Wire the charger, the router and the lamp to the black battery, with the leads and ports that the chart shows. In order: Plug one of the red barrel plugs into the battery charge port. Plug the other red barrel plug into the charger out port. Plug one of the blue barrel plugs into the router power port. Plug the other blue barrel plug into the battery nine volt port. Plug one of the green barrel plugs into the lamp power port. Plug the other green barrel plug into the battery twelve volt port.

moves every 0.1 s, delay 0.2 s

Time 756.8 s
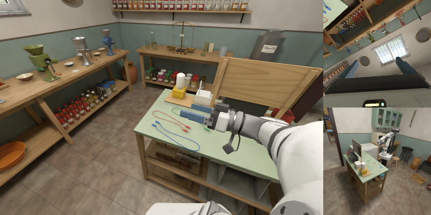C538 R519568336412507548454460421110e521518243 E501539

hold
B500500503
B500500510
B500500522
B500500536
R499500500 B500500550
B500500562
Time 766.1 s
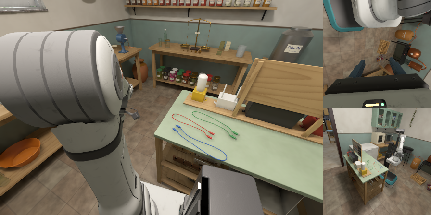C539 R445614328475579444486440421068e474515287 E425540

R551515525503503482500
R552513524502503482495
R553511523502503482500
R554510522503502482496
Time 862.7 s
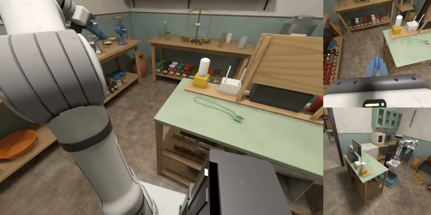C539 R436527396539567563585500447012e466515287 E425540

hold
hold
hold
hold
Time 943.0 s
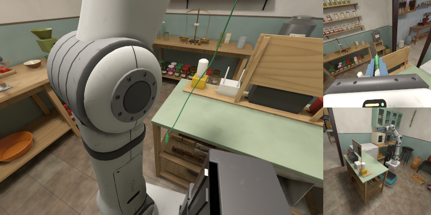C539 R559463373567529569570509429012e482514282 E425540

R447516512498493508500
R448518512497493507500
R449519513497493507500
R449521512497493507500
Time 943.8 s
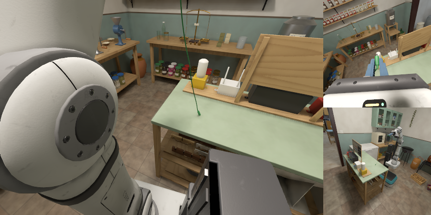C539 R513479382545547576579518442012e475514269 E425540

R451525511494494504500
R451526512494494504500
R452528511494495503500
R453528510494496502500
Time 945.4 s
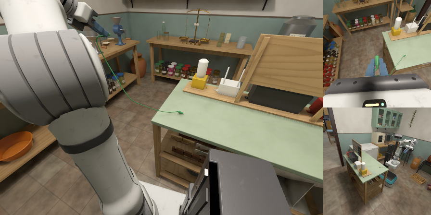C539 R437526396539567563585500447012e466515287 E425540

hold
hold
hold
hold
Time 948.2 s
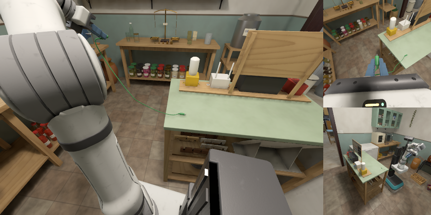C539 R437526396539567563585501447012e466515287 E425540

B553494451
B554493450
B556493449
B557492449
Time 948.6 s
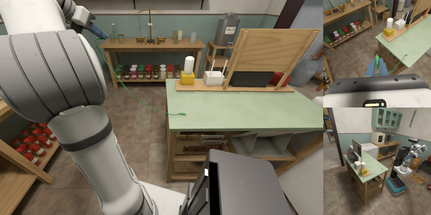C539 R437526396539567563585501447012e466515287 E425540

B558492448
B559491448
B561491449
B562490450
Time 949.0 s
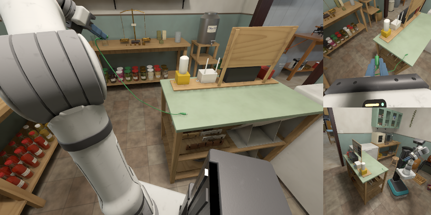C539 R437526396539567563585501447012e466515288 E425540

B561491449
R502499499500500500500 B561490449
B562489450
B562489449
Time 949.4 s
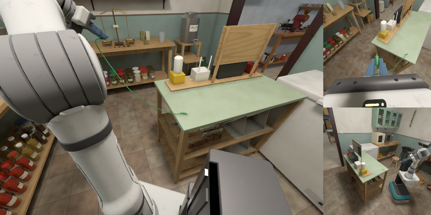C539 R437526396539567563585501447012e466515287 E425540

B563488449
B563488447
B562487447
B562487450
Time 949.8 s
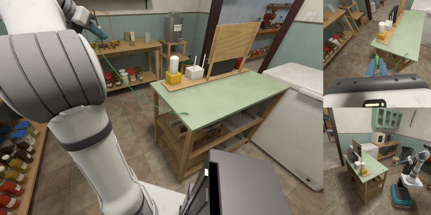C539 R437527396539567563585500447012e466515288 E425540

B561487450
B560486452
B558486453
B556485454
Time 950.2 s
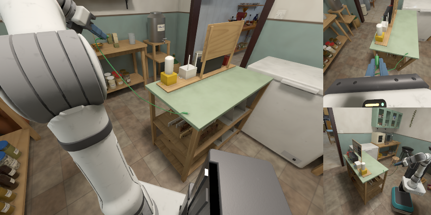C539 R437527396539567563585500447012e466515287 E425540

B554485455
B552485458
B550484460
B548484461
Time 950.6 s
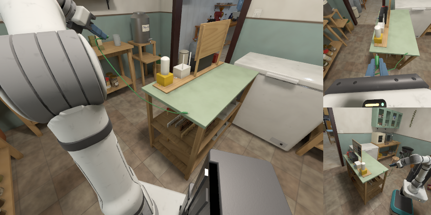C539 R437526396539567563585500447012e466515288 E425540

R500500500 B546484464
B544483467
B542483469
B539482470
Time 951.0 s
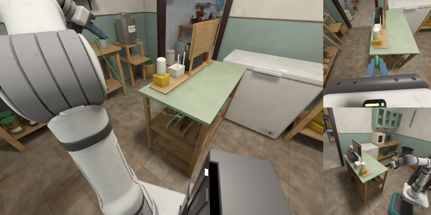C539 R437527396539567563585500447012e466515287 E425540

B536482472
B533482474
B530481477
R500499500 B528481480
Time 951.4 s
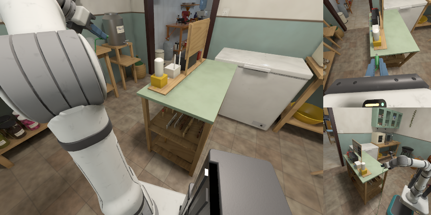C539 R437527396539567563585500447012e466515288 E425540

B524481484
B522481486
B519480489
B515480494
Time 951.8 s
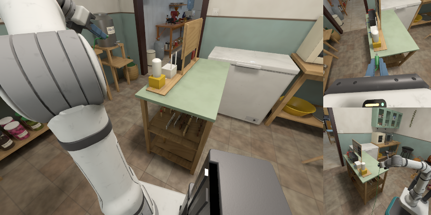C539 R436526396539567563585500447012e466515288 E425540

B512480497
B509479500
R499501500 B506479504
B503479507
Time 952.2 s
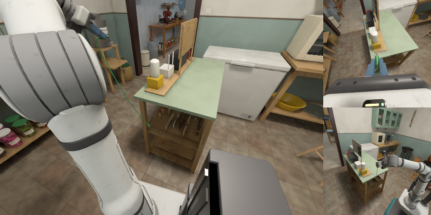C539 R437527396539567563585500447012e466515287 E425540

B500479507
hold
R500499500 B500479505
B504479500
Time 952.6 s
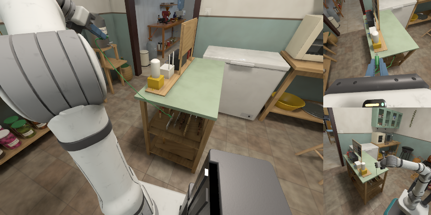C539 R436527396539567563585500447012e466515287 E425540

B508480498
B512480498
B516480499
B520480498
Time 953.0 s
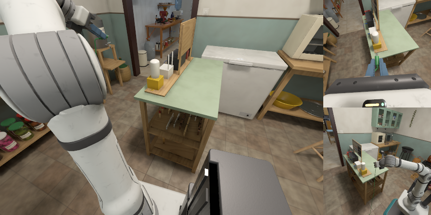C539 R436526396539567563585500447012e466515288 E425540

B524481497
R500500500 B528481494
B532481492
B535481489
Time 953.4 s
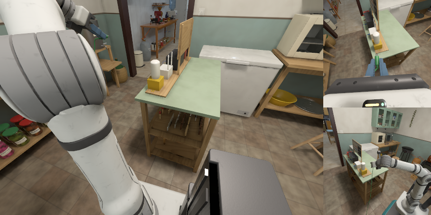C539 R436526396539567563585500447012e466515288 E425540

B538481487
B541481485
B545482482
B547482480
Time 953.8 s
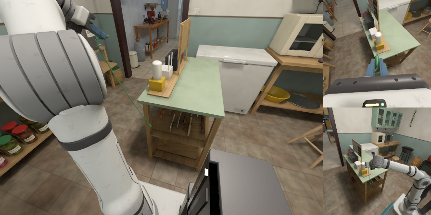C539 R436526396539567563585500447012e466515288 E425540

B549482479
B551482477
B554482475
B556482472
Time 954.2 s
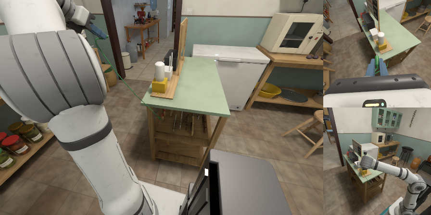C539 R436526396539567563585500447012e466515288 E425540

B557482470
R501500500 B558481469
B559481468
B560481468
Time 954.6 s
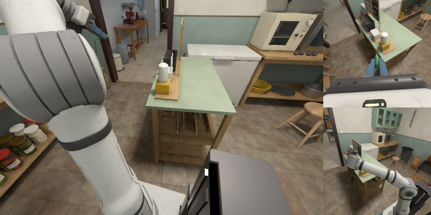C539 R436526396539567563585500447012e469515287 E425540

B561481469
B561481469
B561481469
B561481470
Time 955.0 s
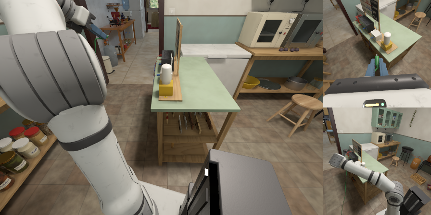C539 R436527396539567563585500447012e466515287 E425540

B561480470
B560480470
B559480470
B558480472
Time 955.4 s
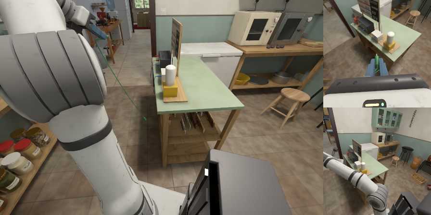C539 R436527396539567563585500447012e466515288 E425540

B556480475
B554480476
B553480479
B550480480
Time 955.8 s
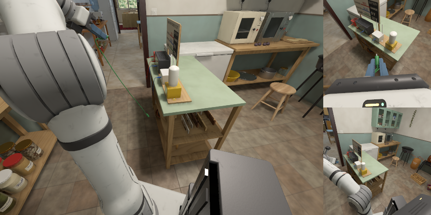C539 R436527396539567563585500447012e466515288 E425540

B547480481
B544480483
B541479486
B537480487
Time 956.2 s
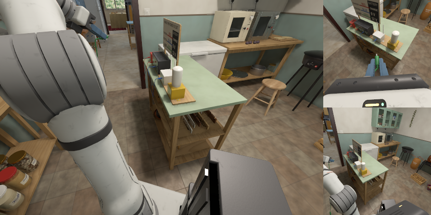C539 R436526396539567563585500447012e466515288 E425540

B532480490
B529479494
B525479498
B521479501
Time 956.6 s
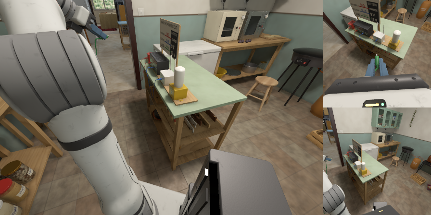C539 R436526396539567563585500447012e466515288 E425540

R501499499 B517479504
B514479508
B509479511
B505479513
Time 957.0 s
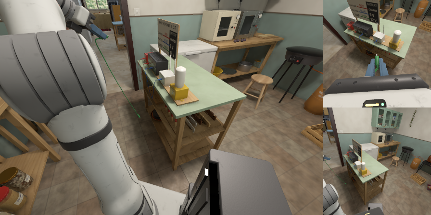C539 R436527396539567563585500447012e466515288 E425540

B505479509
B510479502
B515479495
B521480493
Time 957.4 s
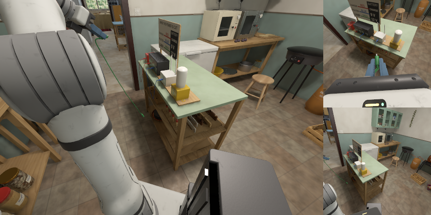C539 R436526396539567563585500447012e466515288 E425540

B526480488
B531480482
B536480476
R500500500 B541480470
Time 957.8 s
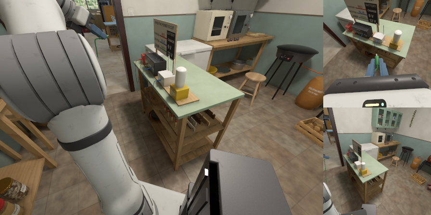C539 R436527396539567563585500447012e466515288 E425540

B546481465
B550481458
R500500501 B553481454
B555481449
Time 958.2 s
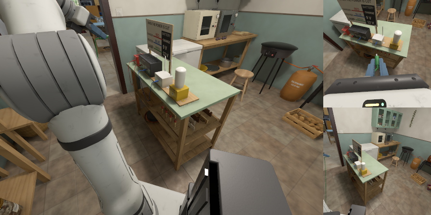C539 R436526396539567563585500447012e466515288 E425540

B557480446
R500500500 B558480442
B559479440
R501500500 B559479439
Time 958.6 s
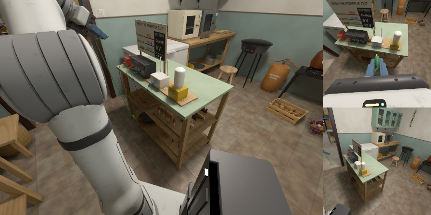C539 R437527396539567563585500447012e466515288 E425540

B559478441
B557477441
B556476444
B554475448
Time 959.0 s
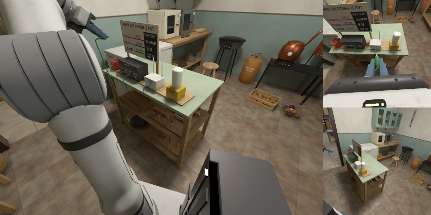C539 R437527396539567563585500447012e466515288 E425540

B551475451
B547475455
B543474461
B539473466
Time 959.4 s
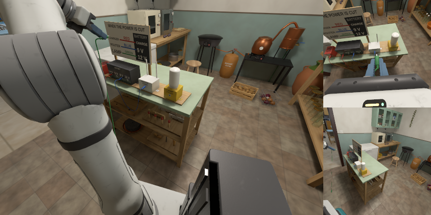C539 R437526396539567563585500447012e466515288 E425540

B535473471
B529473476
R500499499 B523472481
B518471486
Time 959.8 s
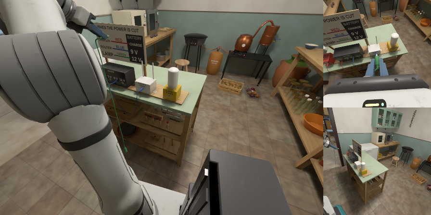C539 R437527396539567563585500447012e466515288 E425540

R500500500 B512471493
B506471499
hold
hold
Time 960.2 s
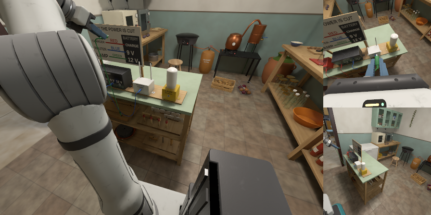C539 R436527396539567563585500447012e466515288 E425540

R500500499
hold
hold
hold
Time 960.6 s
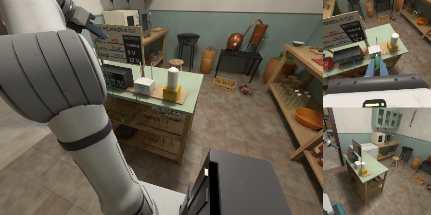C539 R436527396539567563585500447012e466515288 E425540

hold
hold
B500500500
hold
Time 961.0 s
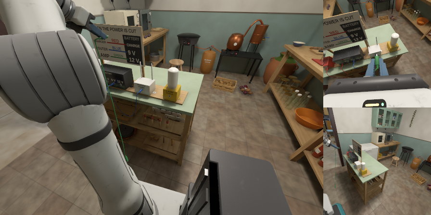C539 R436527396539567563585500447012e466515288 E425540

hold
R503499500
R505503500
R510512501500499498500
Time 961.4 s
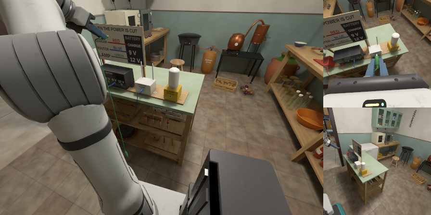C539 R436526396539567563585500447012e466515288 E425540

R519521502500498496500
R527530501501498496500
R531537501501497496500
R534539502500496496500
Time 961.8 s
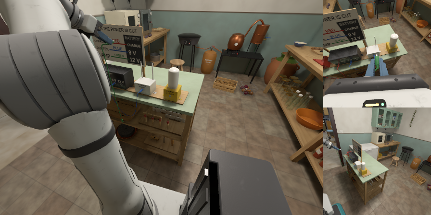C539 R444536397541565564586497449012e470514282 E425540

R534540502500497496500
R534540503500497497500
R533540503500497498500
R533541503499497498500
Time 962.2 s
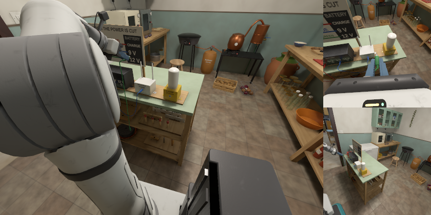C539 R459553398541562567588492453012e475514275 E425540

R532541504499498499500
R532541505499498500500
R532542506498498501500
R532542507498498502500
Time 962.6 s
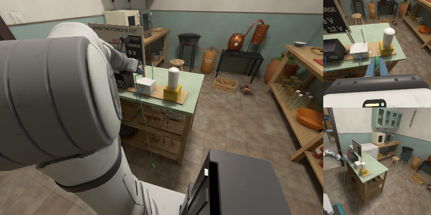C539 R474572400539562568590491457012e476514273 E425540

R532542508498499503500
R531542509498499503500
R529542512498498504500
R527540515498498505500
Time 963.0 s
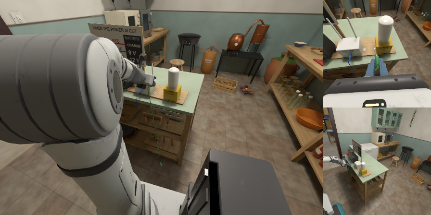C539 R487590404535566567591493459012e475514280 E425540

R523535517499498505500
R516526516500498504500
R509516512
R503507505
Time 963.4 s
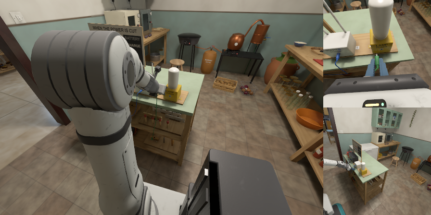C539 R497606411527570566593499462012e477516293 E425540

R500501501
hold
hold
R500500500
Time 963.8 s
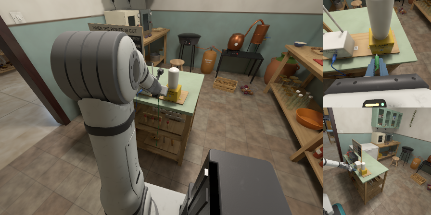C539 R498607413527570566593500462012e477516295 E425540

hold
hold
hold
R505509502499499501500
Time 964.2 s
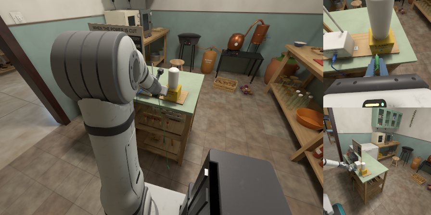C539 R498607413527570566593500462012e477516295 E425540

R510518505
R514523507
R514523507
R513520508
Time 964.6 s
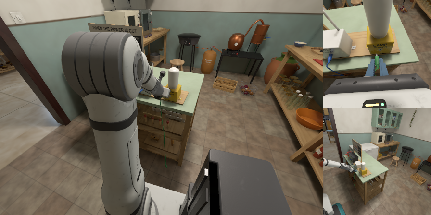C539 R502614414526571566593500463012e479517301 E425540

R510516509
R507510509
R505505509
R504501508
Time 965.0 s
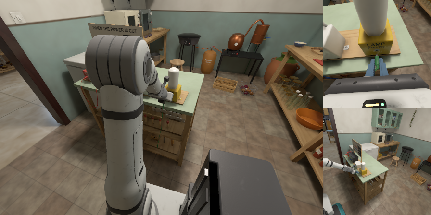C539 R506621418526571566593500463012e481520308 E425540

R503501507
R502501507
R503501507
R503501508
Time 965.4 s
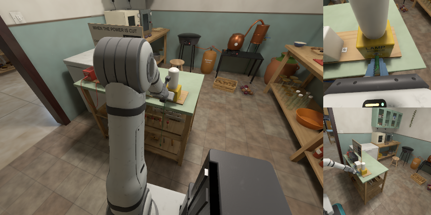C539 R507622421526571566593500463012e482521312 E425540

R504501510
R505500513
R506499515
R507498515
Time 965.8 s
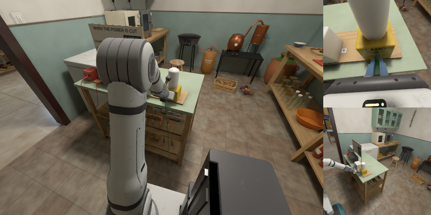C539 R508622423526571565593500463012e482522314 E425540

hold
hold
R506497514502500499500
hold
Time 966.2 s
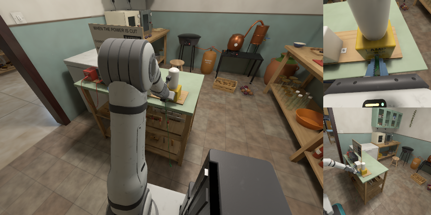C539 R508622423525572565593500464012e483522314 E425540

R506497512
R504497508
R502497504
R500497500
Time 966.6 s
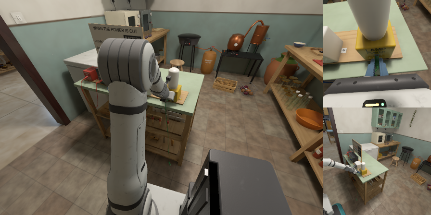C539 R508623423525572565593500464012e482522313 E425540

R499497498
hold
hold
hold
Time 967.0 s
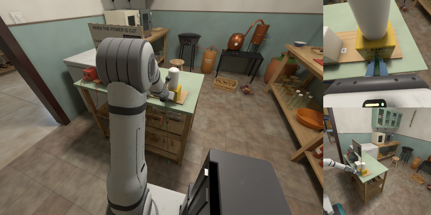C539 R508623422525571566593500464012e482522312 E425540

hold
hold
hold
hold
